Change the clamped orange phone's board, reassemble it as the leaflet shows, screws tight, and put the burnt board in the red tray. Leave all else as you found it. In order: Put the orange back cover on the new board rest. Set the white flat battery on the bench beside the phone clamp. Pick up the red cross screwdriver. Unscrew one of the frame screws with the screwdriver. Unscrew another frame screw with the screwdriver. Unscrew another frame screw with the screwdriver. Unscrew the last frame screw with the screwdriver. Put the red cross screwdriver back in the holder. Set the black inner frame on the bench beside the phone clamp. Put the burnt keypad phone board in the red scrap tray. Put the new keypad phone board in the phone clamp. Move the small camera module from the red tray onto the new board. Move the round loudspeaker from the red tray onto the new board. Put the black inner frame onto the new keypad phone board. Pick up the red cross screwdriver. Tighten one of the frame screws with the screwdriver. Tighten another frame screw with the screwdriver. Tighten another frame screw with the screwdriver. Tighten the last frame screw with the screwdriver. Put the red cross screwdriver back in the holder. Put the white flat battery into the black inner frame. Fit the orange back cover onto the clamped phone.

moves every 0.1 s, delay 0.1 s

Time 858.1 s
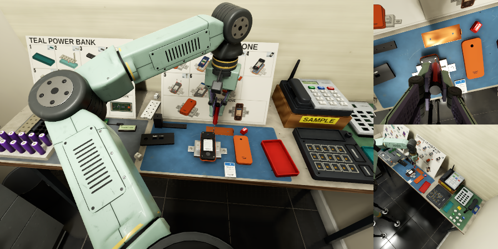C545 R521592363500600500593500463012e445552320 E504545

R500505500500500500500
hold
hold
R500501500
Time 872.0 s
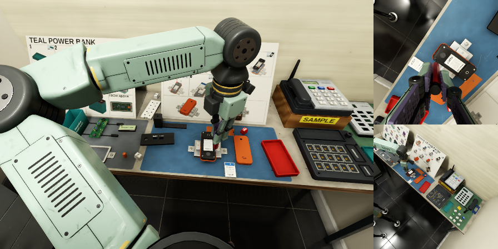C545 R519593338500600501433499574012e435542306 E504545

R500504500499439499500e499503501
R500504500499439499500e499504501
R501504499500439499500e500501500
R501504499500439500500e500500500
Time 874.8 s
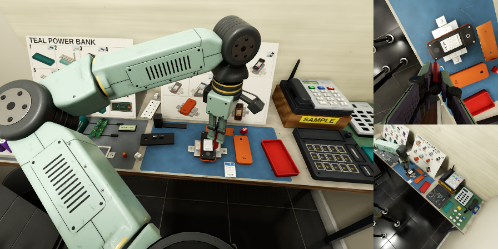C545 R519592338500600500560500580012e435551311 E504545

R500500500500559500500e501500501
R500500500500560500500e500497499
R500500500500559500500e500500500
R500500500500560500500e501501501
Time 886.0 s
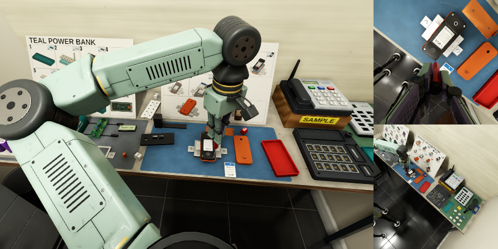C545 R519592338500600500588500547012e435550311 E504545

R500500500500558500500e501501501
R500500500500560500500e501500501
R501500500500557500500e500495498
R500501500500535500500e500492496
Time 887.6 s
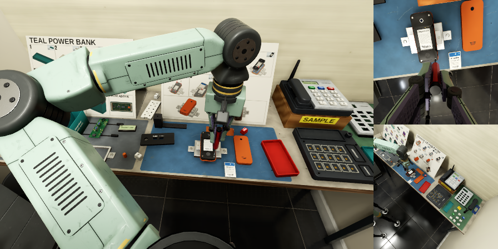C545 R519593338500600500599500486012e435545308 E504545

R500503500500440500500e500498499
R499503500500440500500e499503501
R499503500499439500500e499500499
R499503500499440500500e499501499
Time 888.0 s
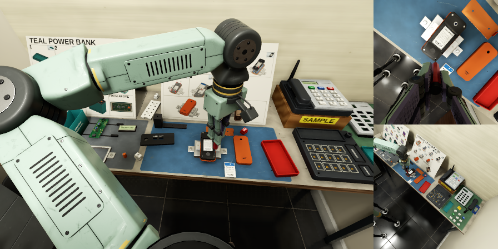C545 R519593338500600500568500573012e435542307 E504545

R500503499500440500500e499502500
R500503499500441500500e499501500
R500503499499439500500e498503501
R500503499499439499500e499502500
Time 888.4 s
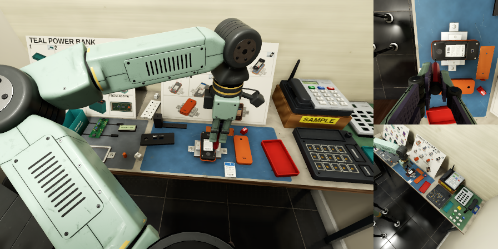C545 R519593338500600501489499599012e435542307 E504545

R500503499499441499500e499500499
R500503499499440499500e499503501
R500503499499440500500e499505502
R500503499499440500500e500502501
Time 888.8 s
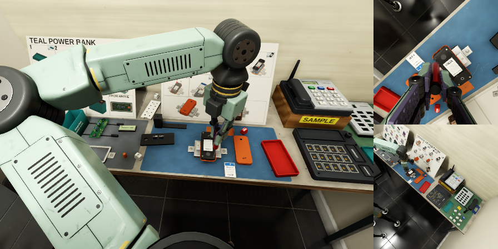C545 R519593338500600501424500566012e434543306 E504545

R501503499499440499500e500501500
R501503499500441499500e499501500
R501503499500440499500e500501500
R501503500499440499500e500502501
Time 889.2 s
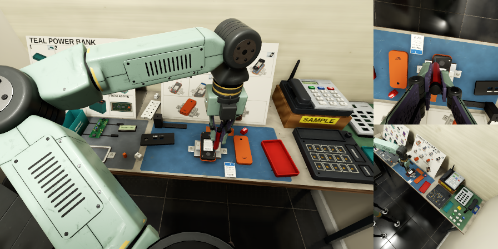C545 R519593338500600501401500487012e435542306 E504545

R501503500499439499500e500500500
R501503500499443499500e500504502
R501501499500463499500
R501498500e500503501
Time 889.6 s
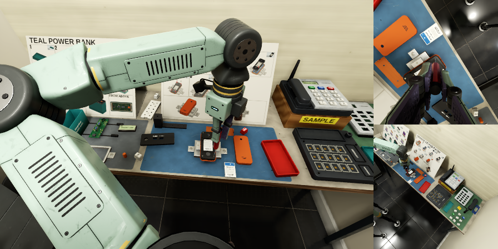C545 R519593338500600500441500419012e435542307 E504545

R500497500
R500497500500503500500
R499498500500523500500
R500499500500545500500e500515509
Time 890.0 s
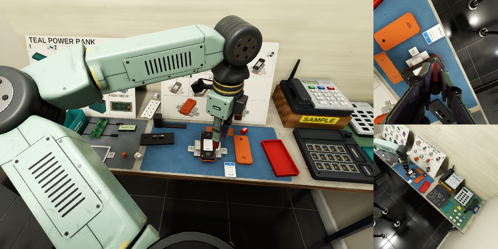C545 R519592338500600501442500419012e435543307 E504545

R500501500500557500500
R500501500500559501500e500514508
R500500500500560501500e501510506
R500499500500559500500e500501501
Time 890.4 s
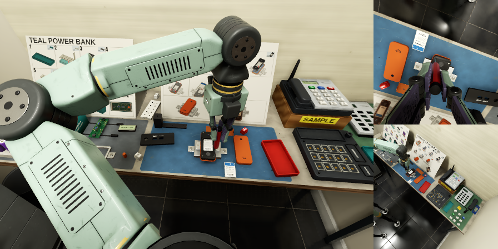C545 R519592338500600500401500486012e435550310 E504545

R500500500500559500500e499499499
R499500500500559500500e499500499
R500500500500559500500e500499499
R500500501500560500500e500499500
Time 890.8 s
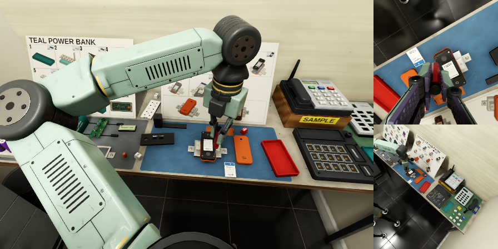C545 R519592338500600500425500566012e435550311 E504545

R500500501500559500500e500499500
R500500500500559500500e500500500
R500500500500559500500e501503502
R500500500500559500500e500500500
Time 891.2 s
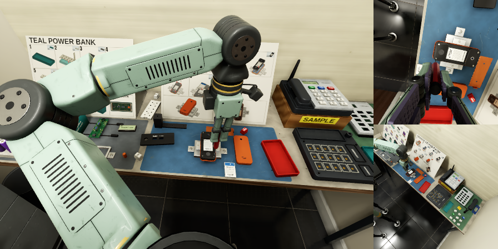C545 R519592338500600500510500599012e435551311 E504545

R500500501500560500500e500498499
R500500500500559500500e500500500
R501500500500559500500e500499500
R501500500500558500500e500503502
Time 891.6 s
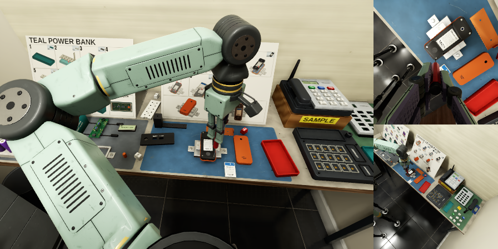C545 R519592338500600500576500565012e435550311 E504545

R500500500500559500500e501500501
R500500500500559500500e500497499
R500500500500559500500e500500500
R500500500500556500500e501497499
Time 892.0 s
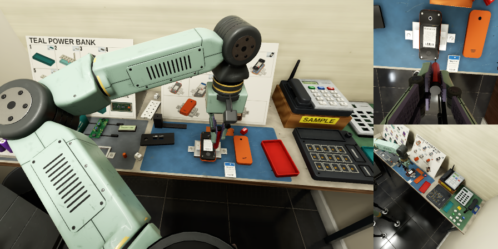C545 R519592338500600500599500486012e435550311 E504545

R500501500500535500500e500494497
R500502500501514500500
R500504500
R500505500500500500500
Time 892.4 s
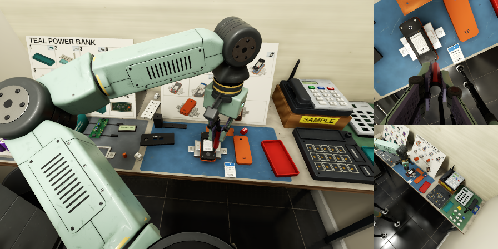C545 R519593338500600500584500446012e435549310 E504545

hold
hold
R500503500500496500500
R500503500500477500500
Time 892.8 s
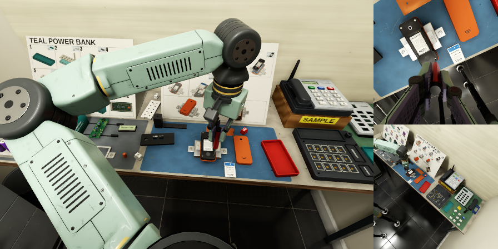C545 R519593338500600500584500446012e435550311 E504545

R500503500500457500500
R500503500500446500500
R499503500499444500500e500488493
R499503500499443500500e498503500
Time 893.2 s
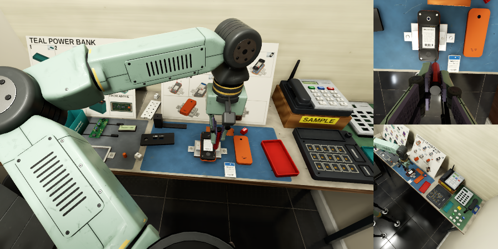C545 R519593338500600500600500504012e435543307 E504545

R499503500499444500500e499504501
R500503500500442500500e500502501
R500503500500443500500e499502501
R500503500499443500500e500498499
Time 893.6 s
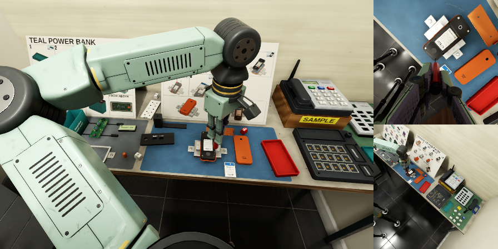C545 R519593338500600501567500575012e435543307 E504545

R499503500499442500500e499502500
R499503499500442500500e499501499
R500503499500443500500e499501500
R500503499499444500500e499501500
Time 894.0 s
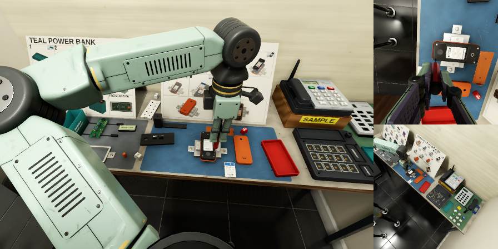C545 R519593338500600501481499598012e435543306 E504545

R500503499499443500500e500499499
R500503499500443500500e499502500
R500503499500442500500e499501500
R500503499499442499500e499501500
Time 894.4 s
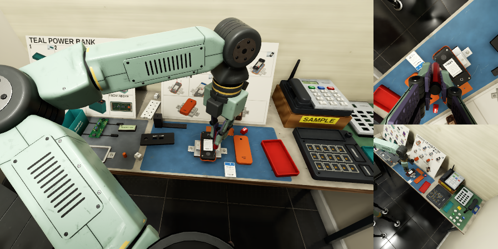C545 R519593338500600501422499562012e435542306 E504545

R500503500499444499500e499501500
R501503499500443500500e500503502
R501503499500446500500e501506504
R501503500499465500500
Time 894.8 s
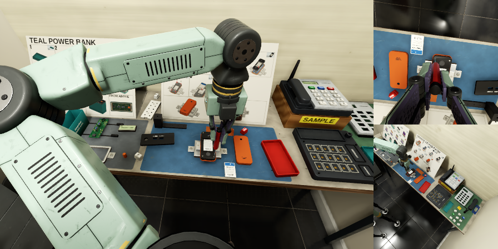C545 R519593338500600501401500487012e435542306 E504545

R500503500499485499500
hold
hold
R501501500
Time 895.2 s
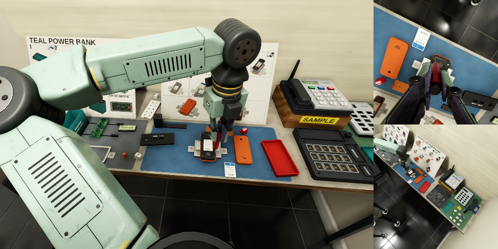C545 R519593338500600501406500466012e435543306 E504545

R501498500
R500496500
R500494500500501500500
R500495500500504500500
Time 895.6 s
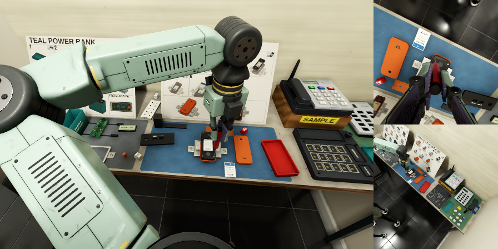C545 R519592338500600500406500466012e435542306 E504545

R499497500500510500500
R498498500500522500500
R496498501500535500500e498522510
R495499501500545500500e498523510
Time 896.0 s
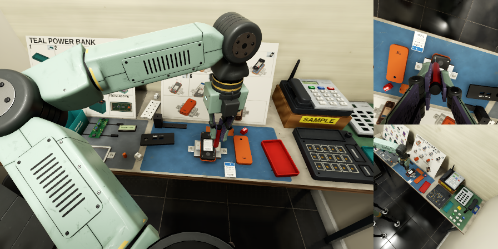C545 R518590338500600500401500489012e434544307 E504545

R495501501500552500500e497513503
R495501500500553501500e497501497
R495500500500553501500e497501497
R495500501500552500500e497499496
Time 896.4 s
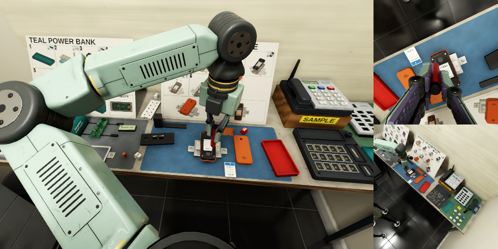C545 R516590338500600500418500558012e433550309 E504545

R495500502500554500500e495501496
R494500501500554500500e496499495
R495500501500552500500e496499495
R495500501500553500500e497501497
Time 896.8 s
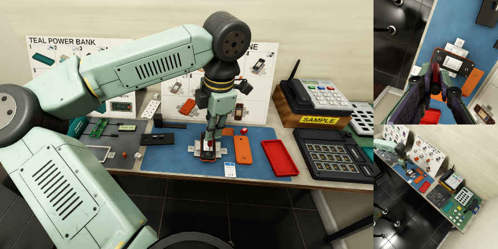C545 R514590338500600500482500598012e432550307 E504545

R495500501500552500500e497499496
R495500501500553500500e497501497
R495500500500552501500e496500496
R495501501500552501500e497497495
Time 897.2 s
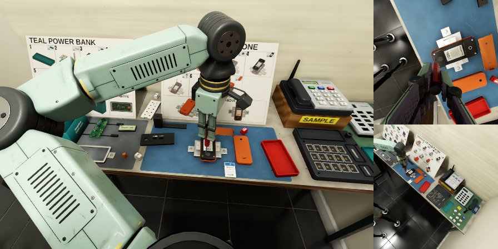C545 R512590339500600500554500584012e430550306 E504545

R495501501500549500500e497500496
R496502501500539500500e497506499
R497503500500525500500e498503499
R499503500500513500500e499495496
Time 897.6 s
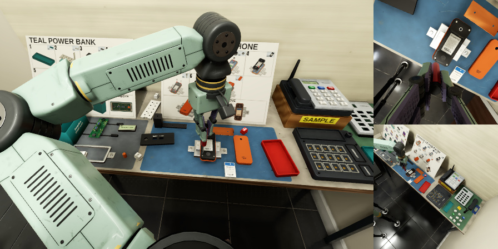C545 R510591339500600500593500537012e429551305 E504545

R500502500e500490494
R500502500e500493496
hold
hold
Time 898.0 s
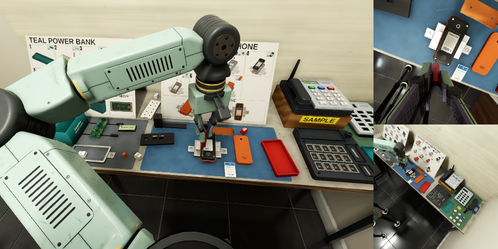C545 R510592339500600500596500529012e429549303 E504545

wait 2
R500501499
R501503499
R501504499
R500505500
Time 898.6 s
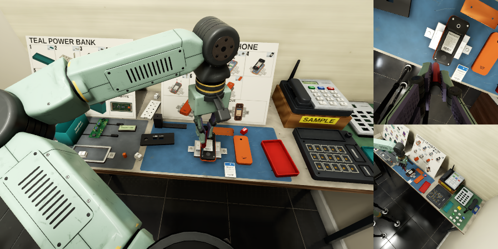C545 R510593339500600500595500530012e429549303 E504545

hold
R500503500
hold
hold
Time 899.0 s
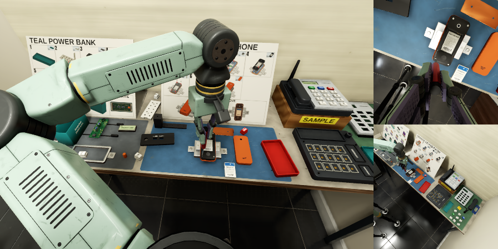C545 R510593339500600500595500530012e429549303 E504545

R500503500500479500500
R500503500500457500500
R499503500500445500500e501483490
R499503500499444500500e501490494
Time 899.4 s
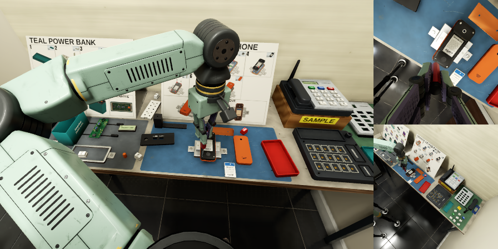C545 R510593339500600500583500556012e429545301 E504545

R499503500499445500500e500500499
R500503499500445500500e500501500
R500503499500445500500e500501500
R500503499499445500500e499502501
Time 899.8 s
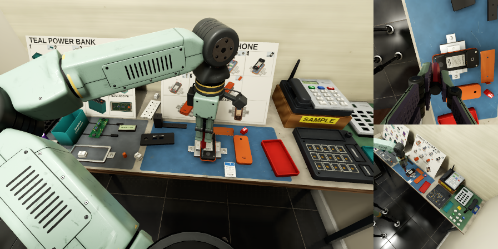C545 R510593339500600500518500598012e429543300 E504545

R500503499499444500500e500500500
R500503499499445500500e499502501
R500503499499444500500e499500499
R500503499499445499500e499501499
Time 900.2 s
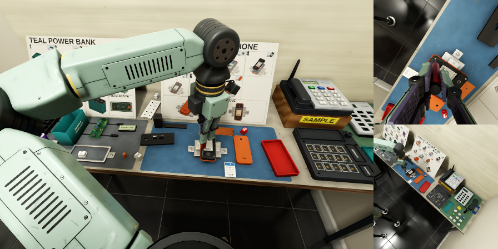C545 R510593339500600501436500577012e429543299 E504545

R500503499499444500500e499503501
R501503499499444500500e500500500
R501503499499445500500e500502502
R501503499500444500500e500500500
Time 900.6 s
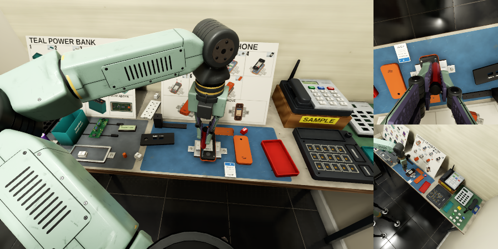C545 R510593339500600500400500507012e429543299 E504545

R501503499500446499500e501501501
R501503500499444499500e500502501
R501503500499444499500e501500501
R501502500499448499500e500505503
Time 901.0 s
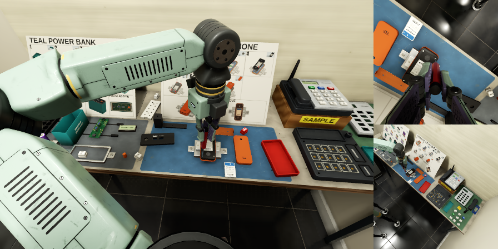C545 R510593339500600501425500434012e429542299 E504545

R501500500500467500500e499506504
R501498500500487500500
R501497500
R500497500500504499500
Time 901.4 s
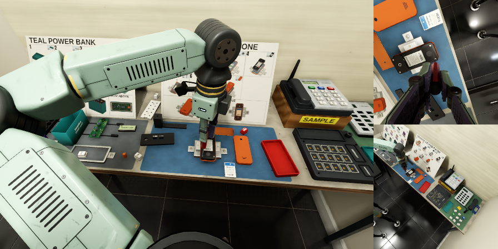C545 R510593338499600500455500411012e429543300 E504545

R499498500500524500500
R499499500500545500500e499516508
R500500500500556500500
R500501500500559500500e500511506
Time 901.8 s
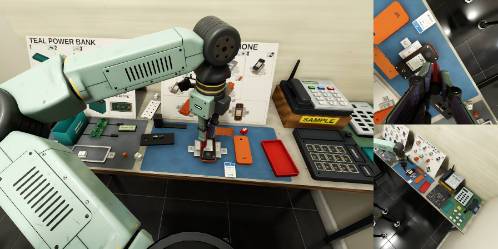C545 R510592338500600501429501429012e429547302 E504545

R500501500500559500500e501506504
R500500499500559501500e500501501
R500500500500560500500e500498499
R499500500500560500500e500501500
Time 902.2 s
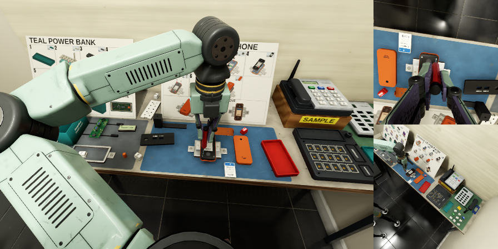C545 R510592338500600500400500506012e429551304 E504545

R499500501500560500500e500500500
R500500501500560500500e500497499
R500500500500559500500e500500500
R500500500500559500500e500500500
